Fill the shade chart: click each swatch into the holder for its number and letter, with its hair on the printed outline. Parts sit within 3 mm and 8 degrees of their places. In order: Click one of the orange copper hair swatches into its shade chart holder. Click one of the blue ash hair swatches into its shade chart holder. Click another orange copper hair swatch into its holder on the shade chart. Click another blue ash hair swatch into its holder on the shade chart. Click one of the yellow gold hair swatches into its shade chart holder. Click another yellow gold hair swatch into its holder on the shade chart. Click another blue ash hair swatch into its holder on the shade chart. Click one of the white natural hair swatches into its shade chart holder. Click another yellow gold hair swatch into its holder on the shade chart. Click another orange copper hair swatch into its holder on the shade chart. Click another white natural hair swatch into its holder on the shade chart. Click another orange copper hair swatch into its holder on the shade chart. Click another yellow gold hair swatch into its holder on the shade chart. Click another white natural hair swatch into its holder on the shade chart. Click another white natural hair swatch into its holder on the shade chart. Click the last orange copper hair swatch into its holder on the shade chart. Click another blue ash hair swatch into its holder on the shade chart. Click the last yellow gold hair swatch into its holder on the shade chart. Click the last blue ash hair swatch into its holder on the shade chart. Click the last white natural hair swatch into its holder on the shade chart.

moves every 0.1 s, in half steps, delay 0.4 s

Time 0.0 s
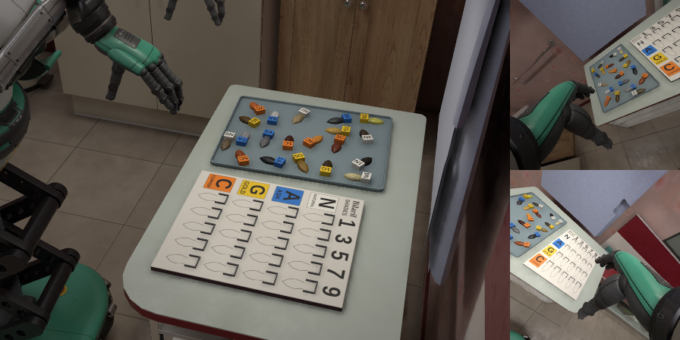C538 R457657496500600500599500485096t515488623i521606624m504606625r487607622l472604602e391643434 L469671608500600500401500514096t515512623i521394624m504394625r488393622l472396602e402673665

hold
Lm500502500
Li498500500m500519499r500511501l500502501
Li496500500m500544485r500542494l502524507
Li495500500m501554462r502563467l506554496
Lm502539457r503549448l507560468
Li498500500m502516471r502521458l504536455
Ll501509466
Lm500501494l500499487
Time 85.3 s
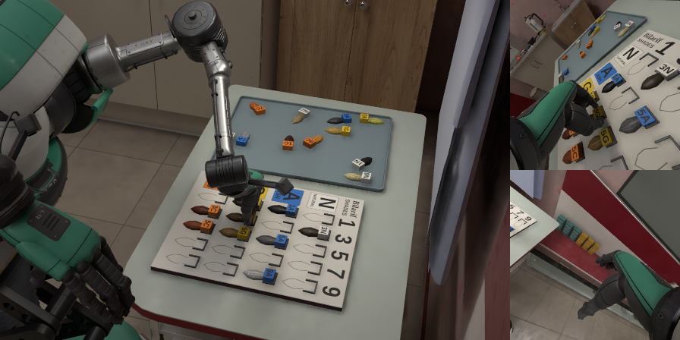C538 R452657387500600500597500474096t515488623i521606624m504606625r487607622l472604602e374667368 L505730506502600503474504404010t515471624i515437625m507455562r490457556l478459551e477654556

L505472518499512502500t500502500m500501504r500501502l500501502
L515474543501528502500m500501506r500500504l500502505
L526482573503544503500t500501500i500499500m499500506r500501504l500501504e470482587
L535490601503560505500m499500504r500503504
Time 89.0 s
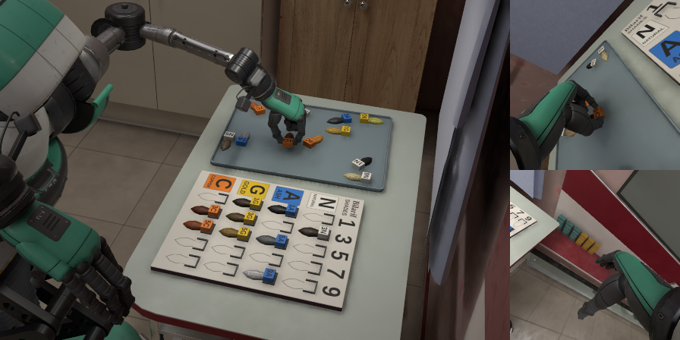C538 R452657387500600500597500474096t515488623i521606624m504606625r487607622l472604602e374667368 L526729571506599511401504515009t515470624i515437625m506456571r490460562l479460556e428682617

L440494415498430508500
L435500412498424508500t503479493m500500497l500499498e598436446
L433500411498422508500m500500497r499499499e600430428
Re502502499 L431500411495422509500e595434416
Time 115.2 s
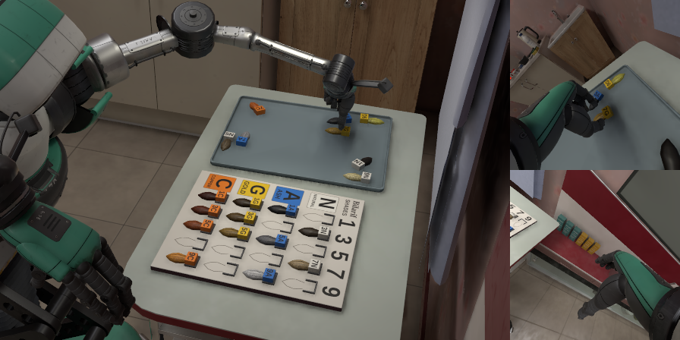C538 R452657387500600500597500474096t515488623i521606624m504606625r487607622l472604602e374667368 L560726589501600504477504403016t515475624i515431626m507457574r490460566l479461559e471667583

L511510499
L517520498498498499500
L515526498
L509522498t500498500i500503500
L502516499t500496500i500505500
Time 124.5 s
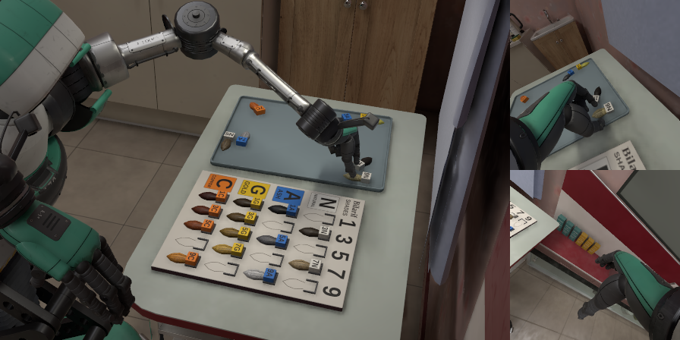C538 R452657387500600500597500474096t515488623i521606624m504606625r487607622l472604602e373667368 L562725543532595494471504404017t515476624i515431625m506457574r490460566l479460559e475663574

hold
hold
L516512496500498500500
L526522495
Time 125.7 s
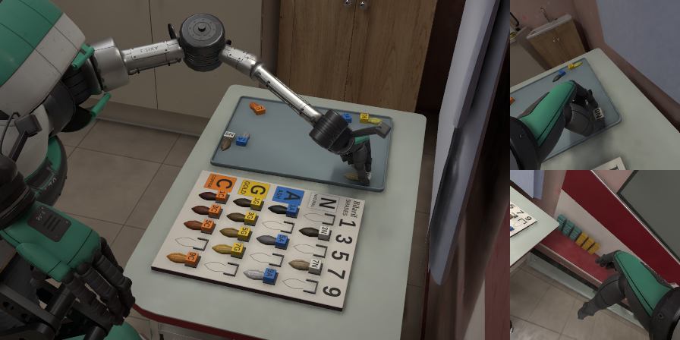C538 R452657387500600500597500474096t515488623i521606624m504606625r487607622l472604602e373667368 L569731544534594494472504404013t515473624i515433625m506457574r490460566l479460559e477667569

L500490500t502478492i504522491
L499478498m500500497r500500497l501500497
L496466493t502478493i503522492m500500497r500500497
L493460481498498499500m500500497r500500497l500499498e497476495
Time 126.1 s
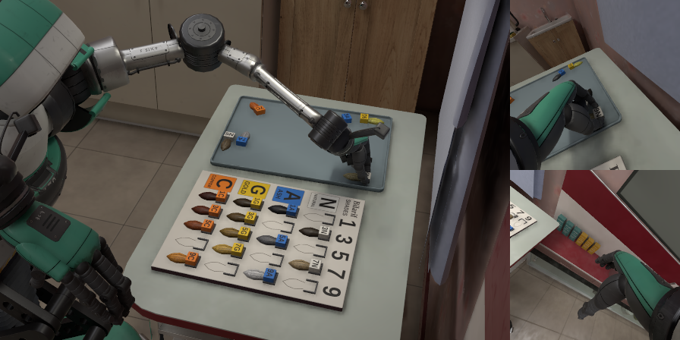C538 R452657387500600500597500474096t515488623i521606624m504606625r487607622l472604602e373667368 L569731544534594494472504404009t515471624i515436625m506457573r490460565l479460559e477667569

L481462455498498501500m500500497r500500497l500500498
L467472425495500503500
L454482401493500502500t503478492m500500497r500499497l500499498
L447494384493498502500e509490451
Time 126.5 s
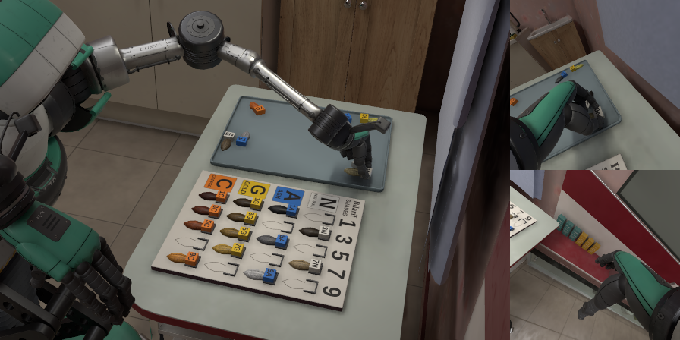C538 R452657387500600500597500474096t515488623i521606624m504606625r487607622l472604602e373667368 L568726543534594494472504404008t515470624i516437625m506456569r490460561l479460555e477666570

L442500377495498503500m500500497l500499498e510492439
L441500374493500502500m500499498r499499499e510492434
L441502374493500502500
L443498375493498502500
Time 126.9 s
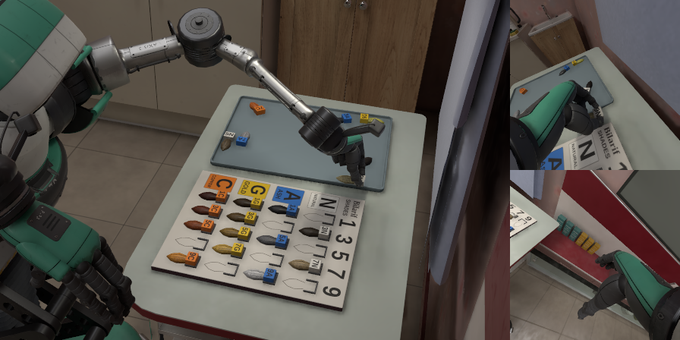C538 R452657387500600500597500474096t515488623i521606624m504606625r487607622l472604602e374667368 L561721526533594491473500404008t515470624i516437625m506456566r490459558l479459553e478662565

L442500377493498502500m500499499r500498499l500499499
L442504377493500502500e496508416
L445510383493500502500e490506414
L450512393493500502500
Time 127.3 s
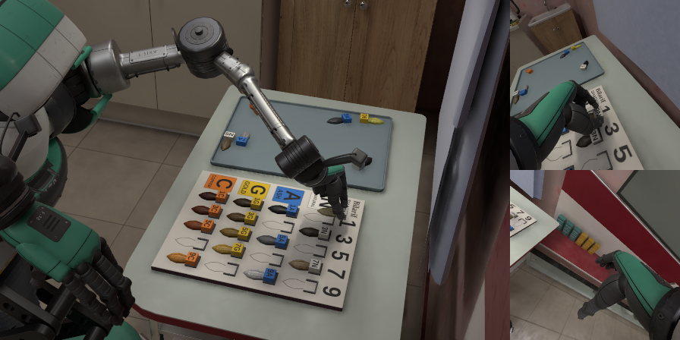C538 R452657387500600500597500474096t515488623i521606624m504606625r487607622l472604602e374667368 L549721499532594487473496404009t515469624i516436625m506456563r490458557l478459551e480661552

L459516414493500502500
L469516438
L483510462
L493504481498500499500
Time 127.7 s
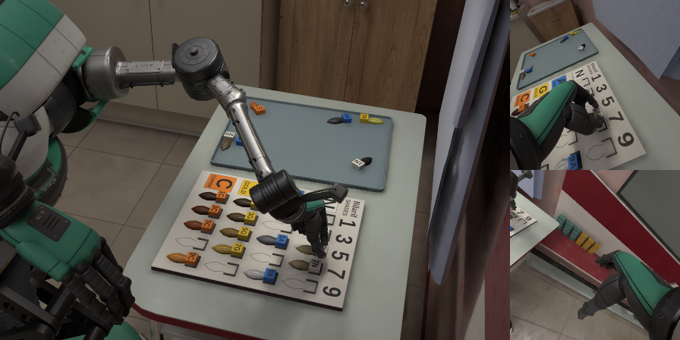C538 R452657387500600500597500474096t515488623i521606624m504606625r487607622l472604602e374667368 L537723474531594483475491404009t515469624i516436625m506455562r490457556l478458550e479663534

hold
hold
L499500502
hold
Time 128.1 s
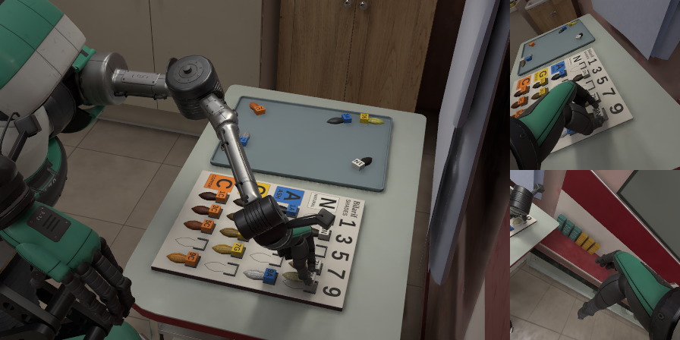C538 R452657387500600500597500474096t515488623i521606624m504606625r487607622l472604602e374667368 L531726462530594481475489404009t515469624i516436625m506455562r490457556l478458550e477667523

hold
Lt504478493
hold
hold
L502506501500498500500
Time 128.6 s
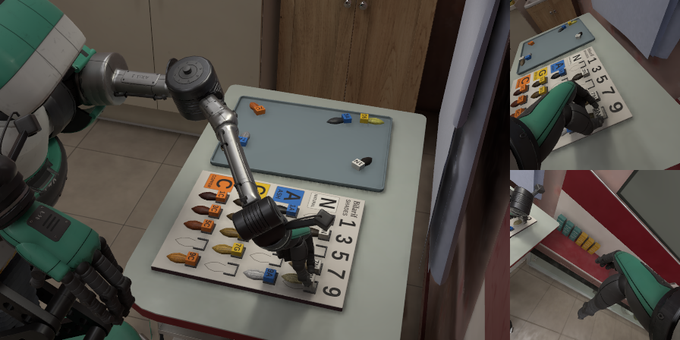C538 R452657387500600500597500474096t515488623i521606624m504606625r487607622l472604602e374667368 L531726462530593481475488404009t515469624i516436625m506455562r490457556l478458550e477667522

L501514502499496502500
L501516502
L500510500
L501504502
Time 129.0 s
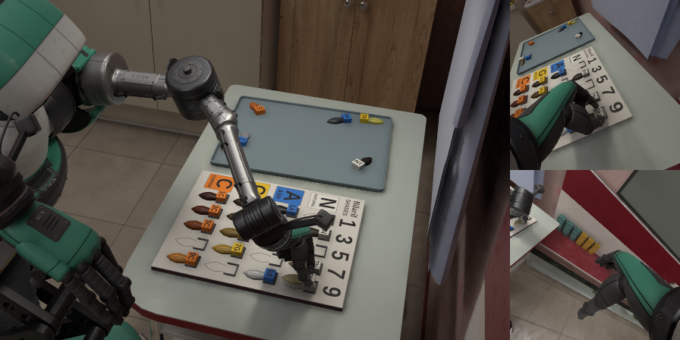C538 R452657387500600500597500474096t515488623i521606624m504606625r487607622l472604602e374667368 L531726462530593481475488404009t517470624i516437625m506455562r490457556l478458550e477667522

L500500506502500499500
L499502502511500497500
L501504498520500495500
L501506496521500493500
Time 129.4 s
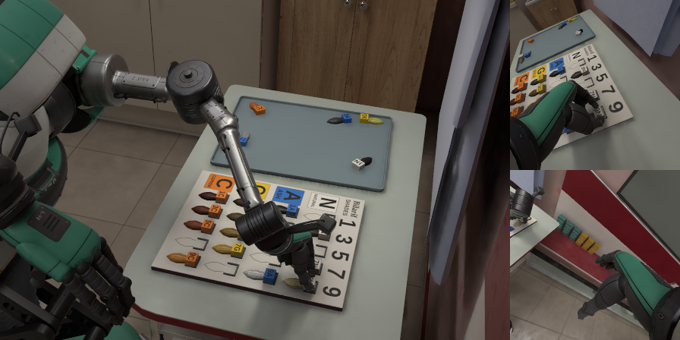C538 R452657387500600500597500474096t515488623i521606624m504606625r487607622l472604602e374667368 L532728462530594481476488404009t517469624i516436625m506455562r490457556l478458550e477668522

L501510496518498495500e485520465
L501514496e492528477
L502520499504500499500e499528489
L504522499e501522498
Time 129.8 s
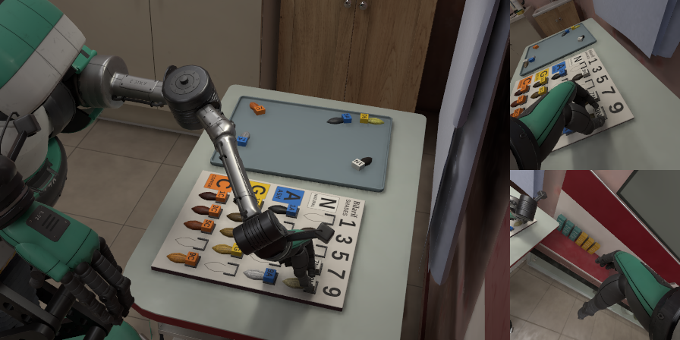C538 R452657387500600500597500474096t515488623i521606624m504606625r487607622l472604602e374667368 L532729462532594489476497403009t517470625i516437625m506455562r490457556l478458550e476669518

Le501520498
L502512501t500478492
L500500500
L498496499e503506503
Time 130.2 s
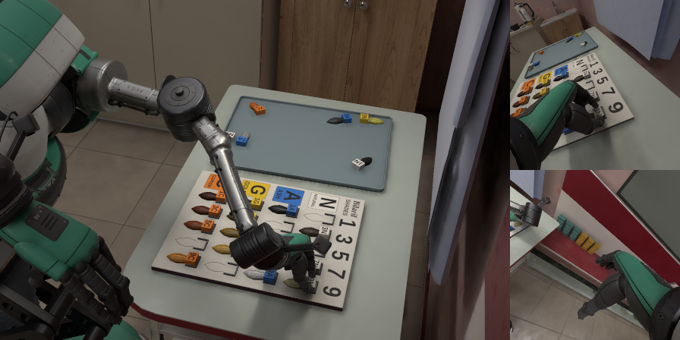C538 R452657387500600500597500474096t515488623i521606624m504606625r487607622l472604602e374667368 L532730462535594496477504403009t517470624i516437625m506455562r490457556l478458550e474673514

L498494499e503510503
hold
hold
hold
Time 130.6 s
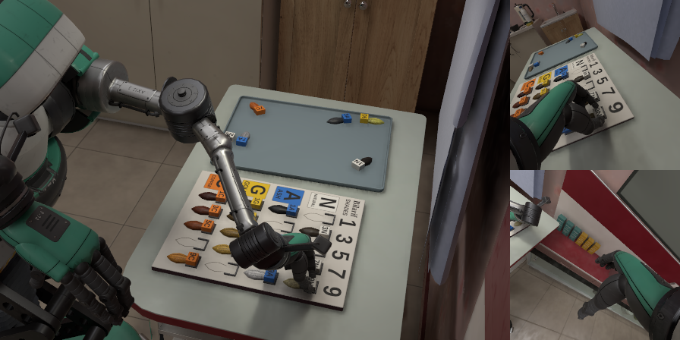C538 R452657387500600500597500474096t515488623i521606624m504606625r487607622l472604602e374667368 L532729462534594496476504403009t517470624i516437625m506455562r490457556l478458550e474674514

hold
L500498500t501483494i502517494
L500500500t501494499i501506499
Lt500501500i500499500e501512502
L499498502t500501500i500499500
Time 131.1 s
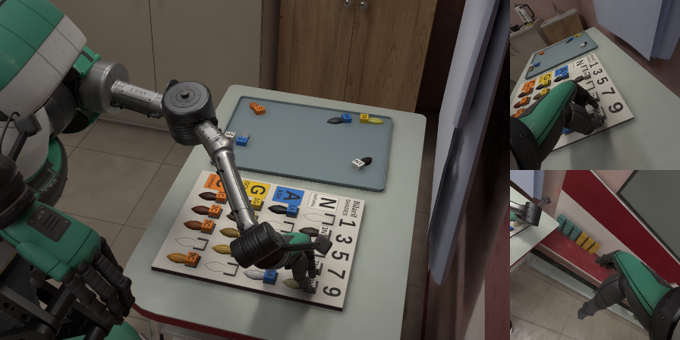C538 R452657387500600500597500474096t515488623i521606624m504606625r487607622l472604602e374667368 L532729462534594496476504403009t516470624i516437625m506455562r490457556l478458550e475676514

L499492502t500501500i500499500
L499484502t500502500i500498500e501502502
L502476507499504502500t500503500i500496500
L508474517501510502500m500501504r500501502l500501501
L518474542501526502500m500501506r500502506l501502505
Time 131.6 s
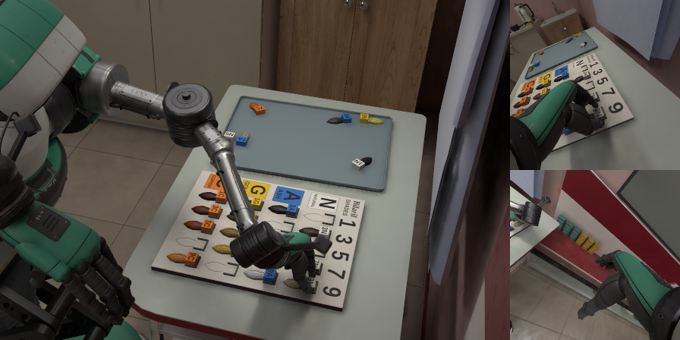C538 R452657387500600500597500474096t515488623i521606624m504606625r487607622l472604602e374667368 L532729462534594496476504403013t516472625i516435626m506455562r490457556l478458550e475677515

L528480566502542507500t499501500m500500506r500501504l500502504
L537488591504556509500m500500506r500502506l501502505
L542496605506566510500m500499503r500501505l500501504e515478658
L542500613506570508500m500500502l501500504e499490663
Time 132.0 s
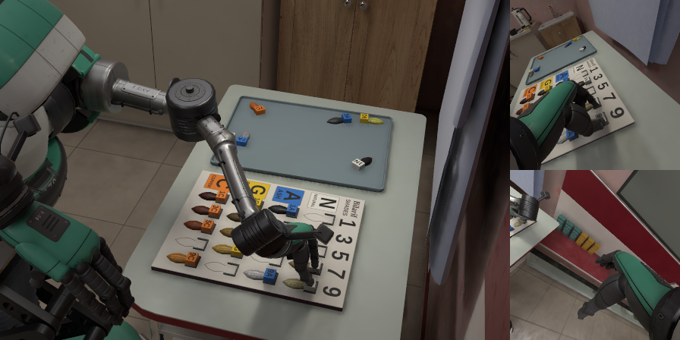C538 R452657387500600500597500474096t515488623i521606624m504606625r487607622l472604602e374667368 L533724464533594494471504404017t516475625i516431626m506455565r490457557l478459551e476676518

L542498611506572508500m500500502r500500502l500500502
L544498612509572506500
L544498612511572505500l500500501
L544498612512570503500m500501501
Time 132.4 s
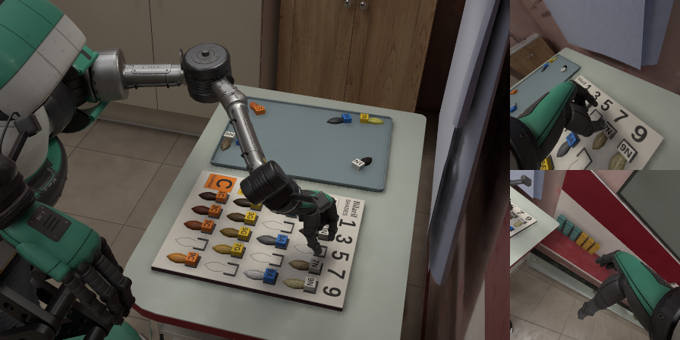C538 R452657387500600500597500474096t515488623i521606624m504606625r487607622l472604602e374667368 L541722483523596486434504425018t515476625i516431626m506455571r490460564l478461558e482672545

L544500612512572503500e453504591
L542500611512572501500m500501501e455504573
L543498609511572499500m500500501e465508553
L541500607511568497500
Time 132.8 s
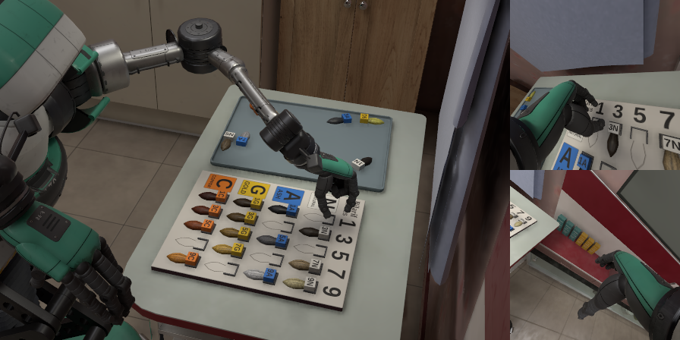C538 R452657387500600500597500474096t515488623i521606624m504606625r487607622l472604602e374667368 L549722506509598484405504468018t515476625i516431626m506456573r490460566l478461559e476672575

L540502604509566496500
L537506599510564494500
L537510593510562494500
L530514579508554494500
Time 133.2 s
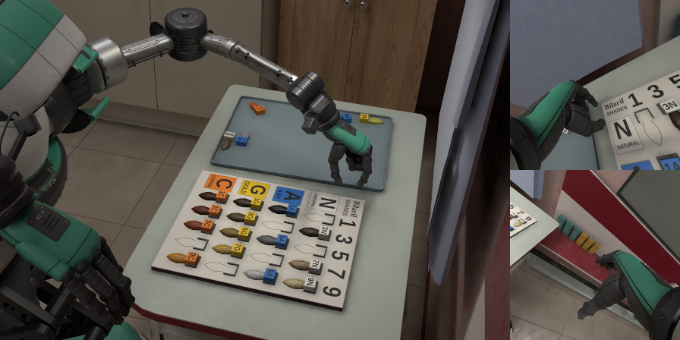C538 R452657387500600500597500474096t515488623i521606624m504606625r487607622l472604602e374667368 L558722529502599489402504520017t515476625i516431626m506457574r490460566l478461560e467674591

L522514558505542495500
L511510536503526497500
L505504518502514499500
hold
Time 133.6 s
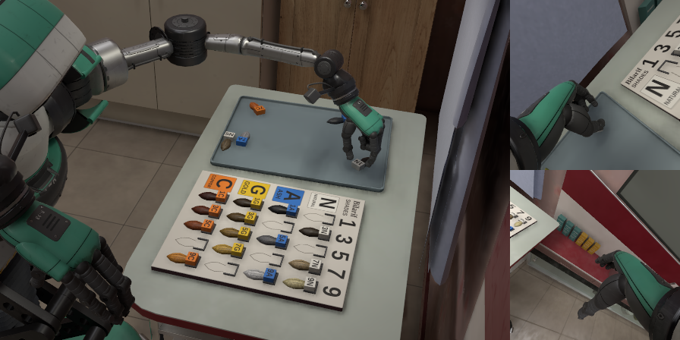C538 R452657387500600500597500474096t515488623i521606624m504606625r487607622l472604602e374667368 L566724549501600495421504561017t515476625i516431626m506457574r490460566l478461560e466678592

L499500502
hold
hold
L500500500
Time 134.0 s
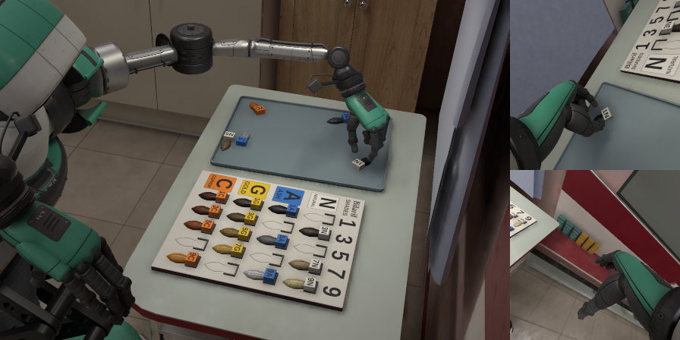C538 R452657387500600500597500474096t515488623i521606624m504606625r487607622l472604602e374667368 L568725556503600497432504573017t515476625i516431626m506457574r490460566l478461560e470680587

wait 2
L493510494
L486520490
L488522492
L495518496t500496500i499504500
L499514498t500494500i500506500
